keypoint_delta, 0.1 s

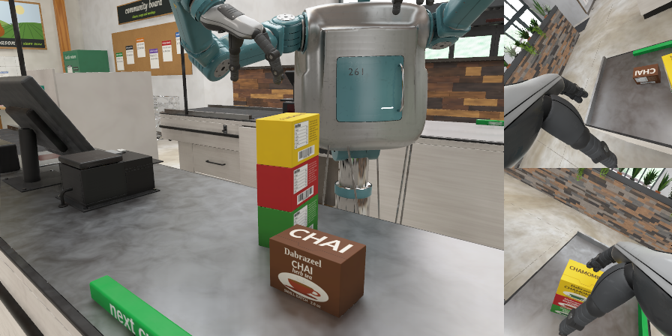R 7 3 733, 22 94 25, 75 0 -66, 96, tips 15 -11 123, 21 100 126, 4 104 126. L 305 -122 771, 0 100 0, -4 0 100, 96, tips 15 12 123, 21 -106 124, 4 -106 125. Camera 317, -1 25 97, 100 3 0

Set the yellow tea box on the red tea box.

R469488531507503498495502485t500500500i500504498m500500500 L500500500
